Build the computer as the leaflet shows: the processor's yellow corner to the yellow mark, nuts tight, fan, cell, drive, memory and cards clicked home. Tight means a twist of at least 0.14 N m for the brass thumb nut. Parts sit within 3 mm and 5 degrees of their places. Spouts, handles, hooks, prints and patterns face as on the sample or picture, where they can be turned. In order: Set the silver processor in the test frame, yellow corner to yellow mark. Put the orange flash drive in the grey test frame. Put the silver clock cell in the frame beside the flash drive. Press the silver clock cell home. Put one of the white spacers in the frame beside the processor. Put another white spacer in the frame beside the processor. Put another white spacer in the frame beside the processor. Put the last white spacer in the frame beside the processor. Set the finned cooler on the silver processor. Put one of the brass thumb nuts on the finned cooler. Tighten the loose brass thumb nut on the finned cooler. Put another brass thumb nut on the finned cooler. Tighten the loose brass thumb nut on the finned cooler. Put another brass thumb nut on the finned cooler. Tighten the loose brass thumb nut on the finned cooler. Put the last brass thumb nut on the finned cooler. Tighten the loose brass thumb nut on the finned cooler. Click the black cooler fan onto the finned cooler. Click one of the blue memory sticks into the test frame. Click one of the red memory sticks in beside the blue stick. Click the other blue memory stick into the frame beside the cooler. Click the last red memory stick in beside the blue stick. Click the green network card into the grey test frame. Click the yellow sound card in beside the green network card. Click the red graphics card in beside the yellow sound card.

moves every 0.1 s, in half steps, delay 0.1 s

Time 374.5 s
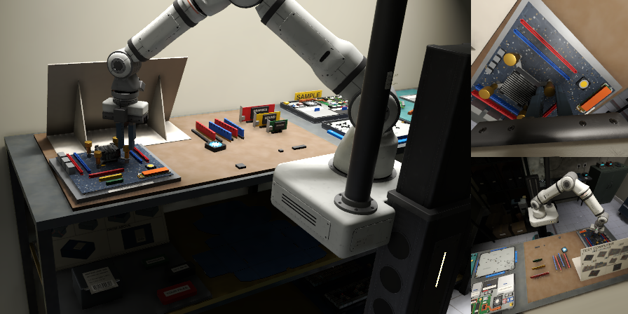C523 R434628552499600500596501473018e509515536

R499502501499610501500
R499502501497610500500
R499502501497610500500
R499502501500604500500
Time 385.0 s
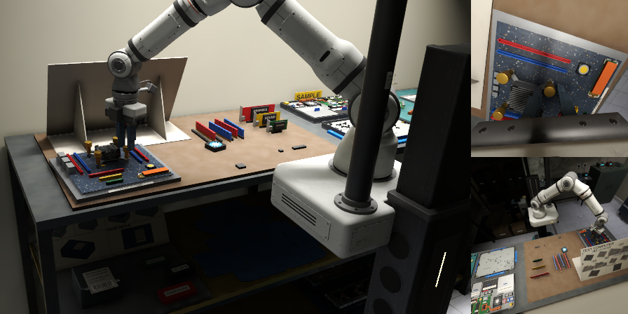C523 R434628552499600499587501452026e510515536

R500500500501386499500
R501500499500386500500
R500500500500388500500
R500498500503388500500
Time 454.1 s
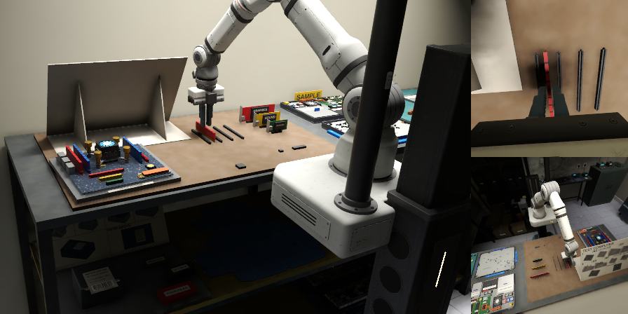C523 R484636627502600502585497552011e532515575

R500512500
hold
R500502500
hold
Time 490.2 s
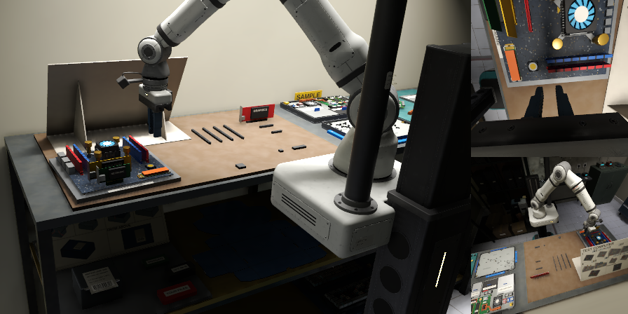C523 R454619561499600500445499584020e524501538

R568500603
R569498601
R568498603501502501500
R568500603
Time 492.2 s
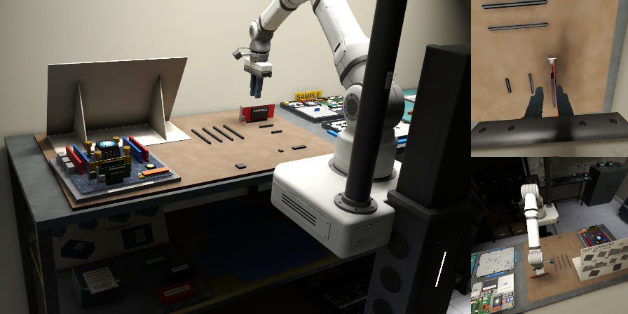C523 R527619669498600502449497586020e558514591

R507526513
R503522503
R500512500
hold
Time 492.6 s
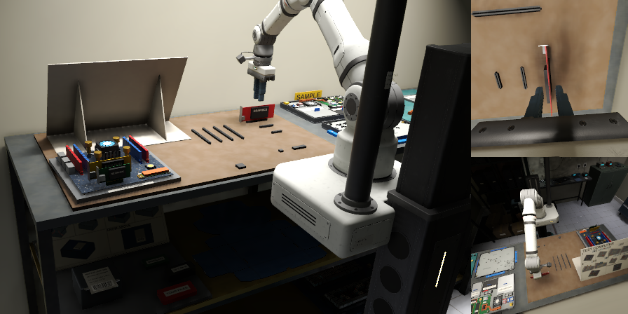C523 R530623673499600502449497586020e559519595

hold
hold
R503504497501500501500
R504512496
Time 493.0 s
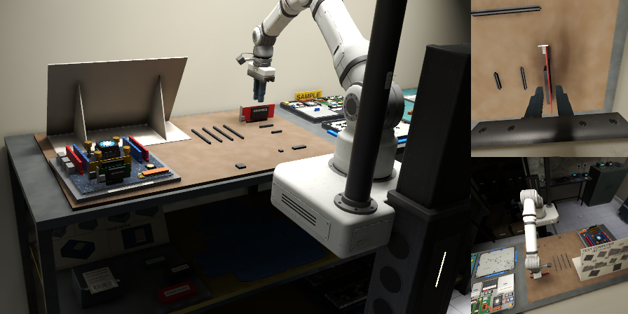C523 R530624673499600503449497586020e559519595

R503518497
R501524499
R500532500
R500534500
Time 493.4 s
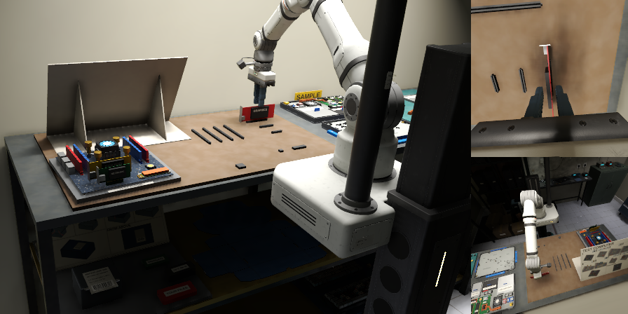C523 R530629672498600503449496586020e559520596

R500526500
R500514500
R501506499
R501502499
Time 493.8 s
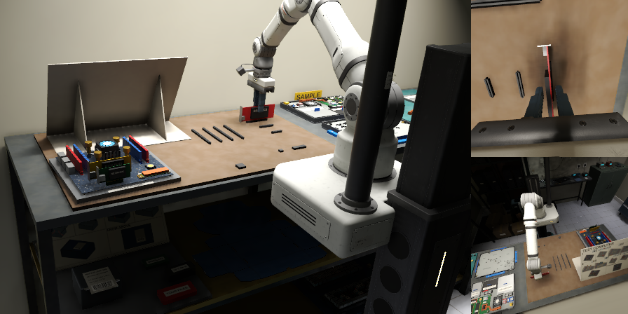C523 R530633672498600503449496586020e558522597

hold
R500500500500500500479
hold
hold
hold
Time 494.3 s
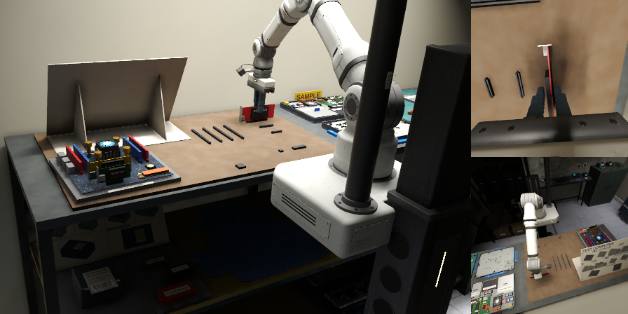C523 R530634672498600503449496586012e558523598

hold
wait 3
R500486500
R499472499
R493464490
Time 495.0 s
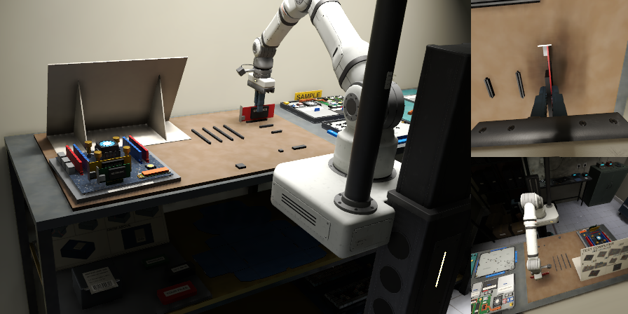C523 R530633672498600503449497586008e558522597

R484464476
R468472455
R453482434
R440486416
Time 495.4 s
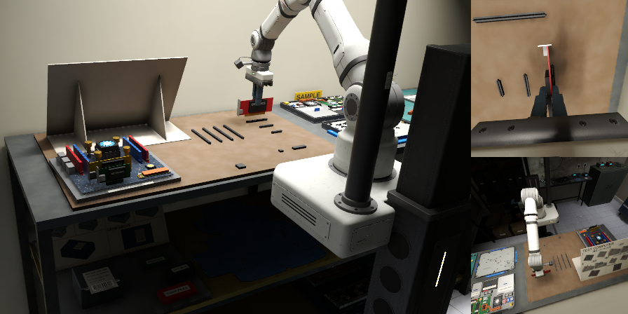C523 R527626667498600503449496586008e557516592

R430486403497500500500
R427486398
R427486398
R428486399500498500500
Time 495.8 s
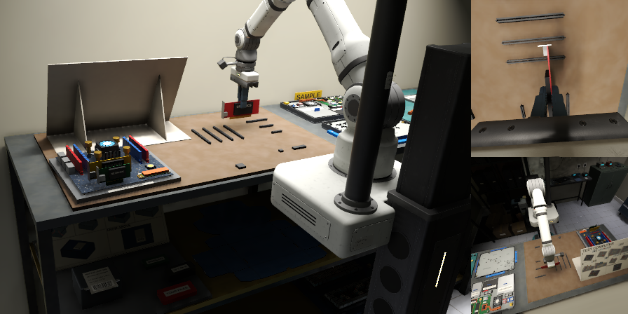C523 R512624648499600503449497586008e550508581

R428486399
R427486398497498500500
R427484398
R428486399
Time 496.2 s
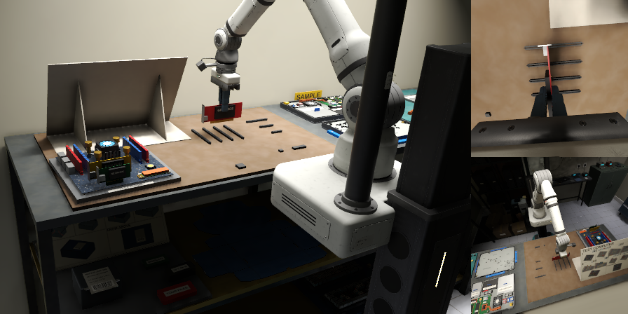C523 R496621626499600502448497585008e544502569

R427486400
R427486400499498501500
R427484398
R428484399499498499500
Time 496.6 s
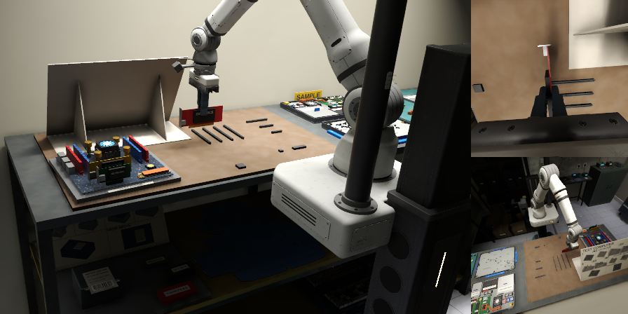C523 R480618604499600502447498585008e537499558

R427486400
R425488399
R425486399
R428484399499498501500
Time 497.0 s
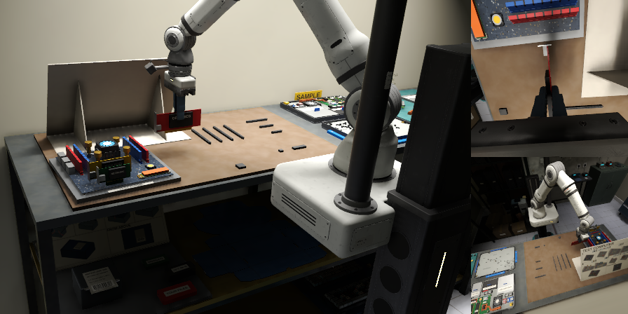C523 R464615582500600502447498585008e530499547

R427484400
R428486399
R427486398
R425486399497498500500
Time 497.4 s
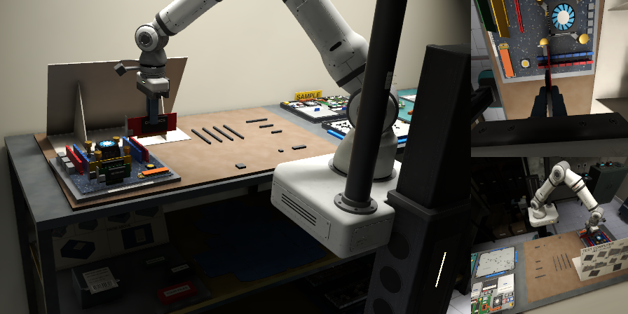C523 R448612560499600501446499584008e523502537

R428486402
R434492410
R444498420
R457512441
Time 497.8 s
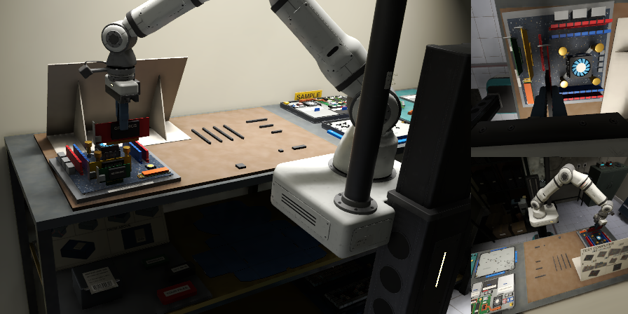C523 R432610539500600500445500584008e515508528

R471526464
R487538485
R497544494
R500540500
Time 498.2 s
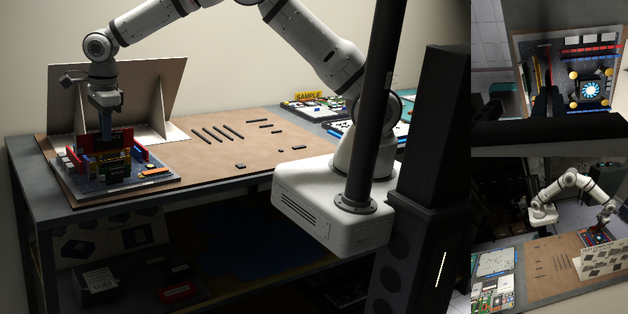C523 R426615530500600500445500584008e509514524

R500536500
R501524501
R501514501
R500506500
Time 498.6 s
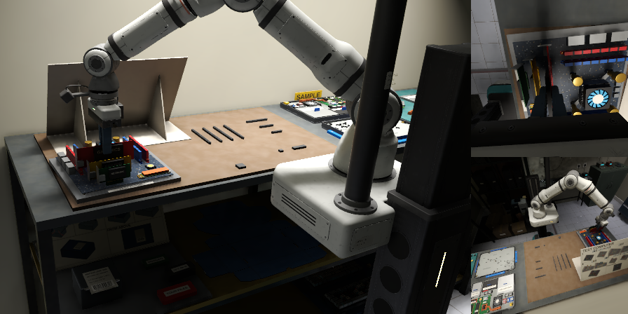C523 R425623530499600500445500584008e507517524

hold
hold
hold
R503502500
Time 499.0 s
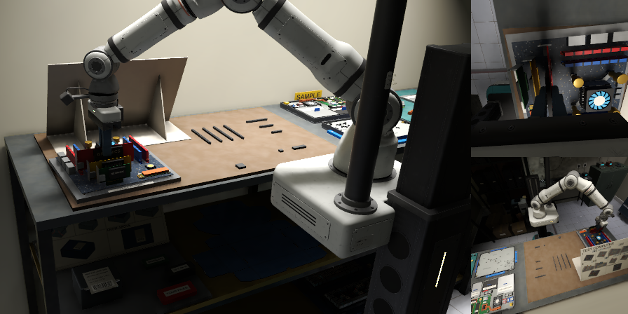C523 R425624530499600500445500584008e506517524

R501506501
R500508500500498497500
R500510500
R500510500
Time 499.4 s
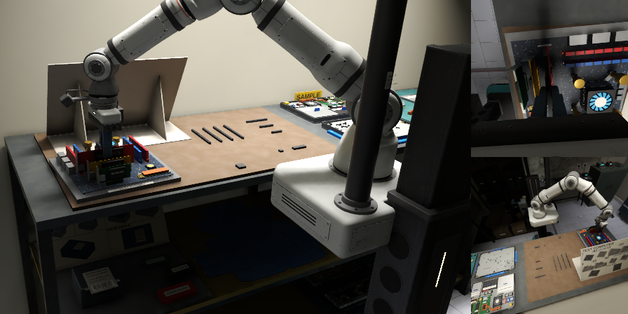C523 R426625530501600500445500583008e506518525

R500508500
R501514499
R501520499
R500530500
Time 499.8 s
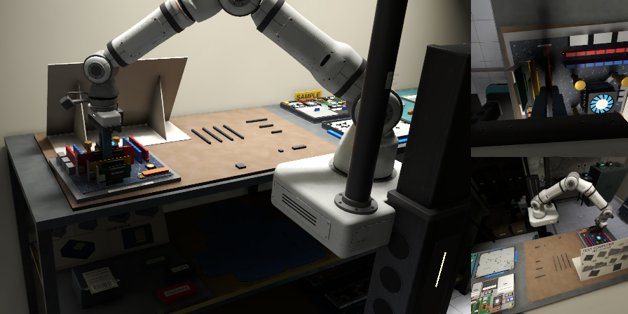C523 R425626531500600500445500583008e505519525

R500540500
R500544500
R500548500
hold
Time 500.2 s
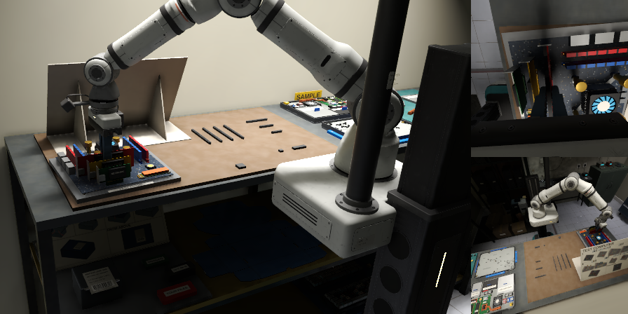C523 R425628531500600500445500583008e504520525

hold
R500538500
R500530500
R500518500
R500506500
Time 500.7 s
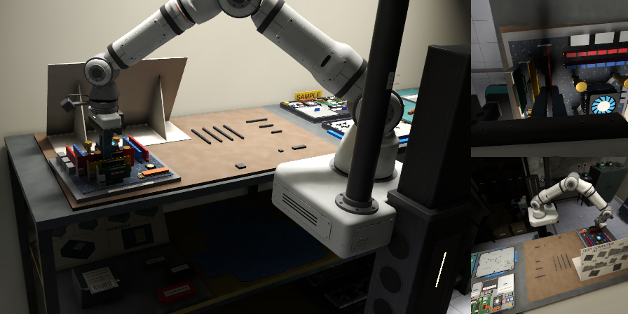C523 R425628531500600500445500583008e504520525

R500500500
R500496500
R501494499
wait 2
R501494499500500500510
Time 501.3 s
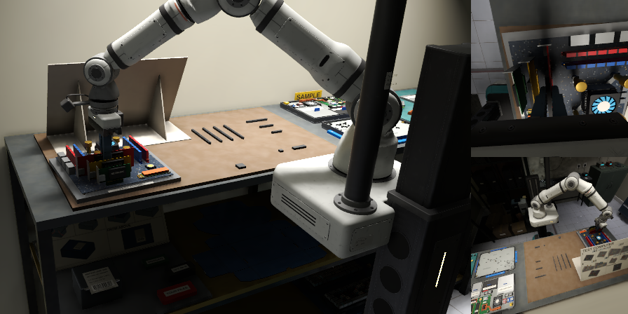C523 R425628531500600500445500583008e505519525

R500494500500500500507
hold
hold
R501498501
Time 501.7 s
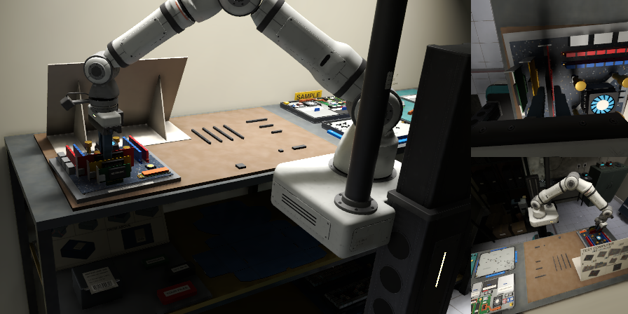C523 R425627530500600500445500583015e505519525

R503486500
R503466500
R501444499
R510432498501500499540
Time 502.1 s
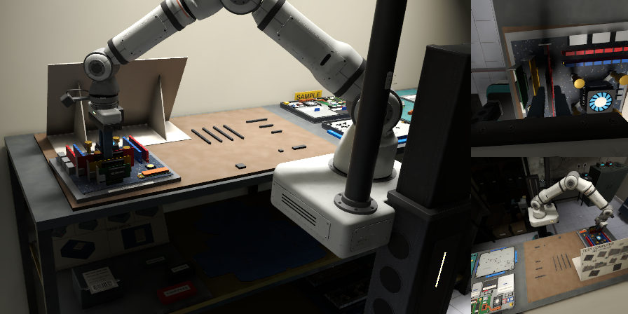C523 R426624531500600500445500583015e506517525

R524432498501500499540
R540432497500500500540
R557430497500500500540
R568426496500500500540
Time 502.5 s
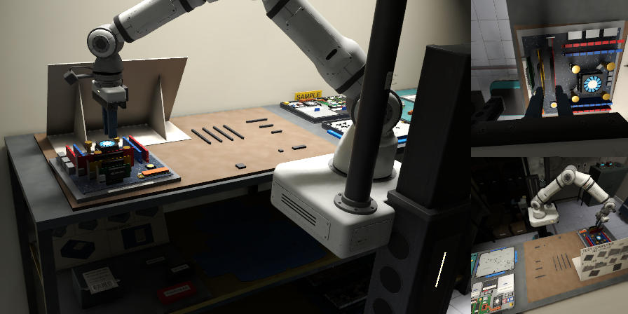C523 R430609530500600500445500583024e514508524

R575422495500500500540
R572424495500500500540
R564434495499500499540
R548452497499500499540
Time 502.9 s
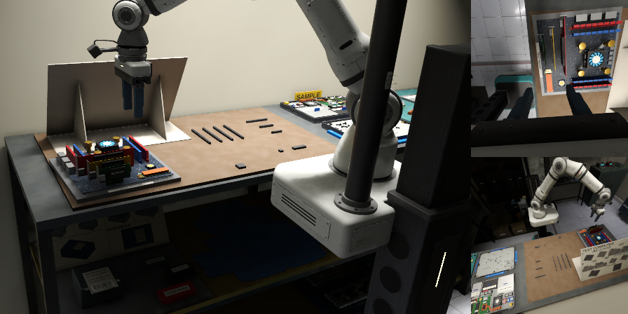C523 R445593529499600500445499583060e530494523

R531470500501500499540
R517484500501500499500
hold
R500498500
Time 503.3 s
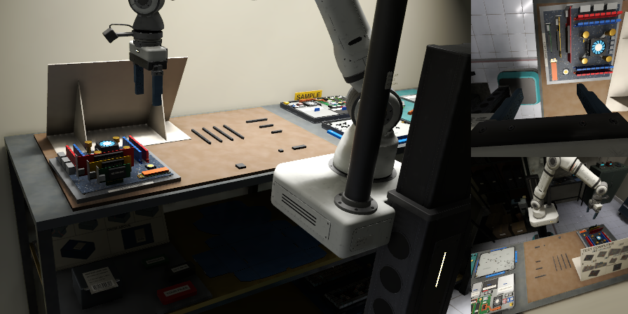C523 R453585529500600501445499583096e539489522

hold
hold
hold
hold
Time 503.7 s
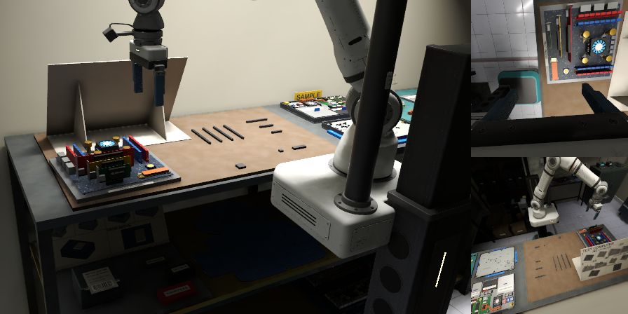C523 R453585529500600500445500583109e539489522

hold
hold
hold
hold
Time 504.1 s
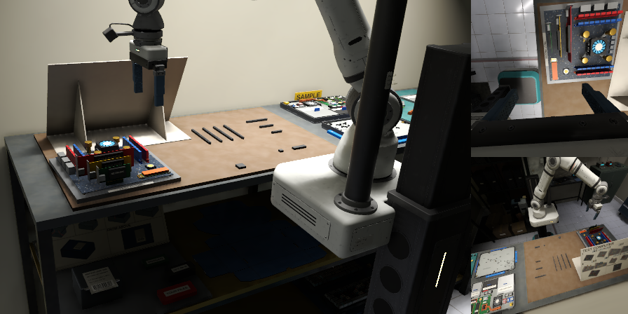C523 R453585529500600500445500583109e539489522

hold
hold
hold
hold
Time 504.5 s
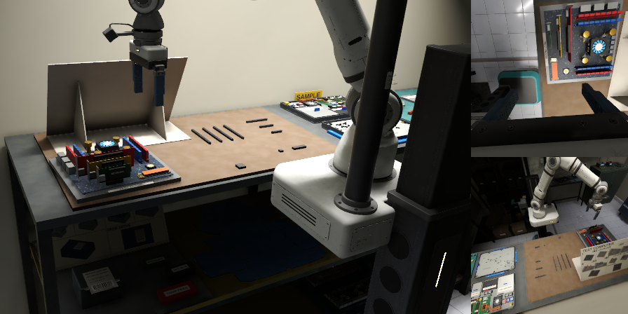C523 R453585529500600500445500583109e539489522

done
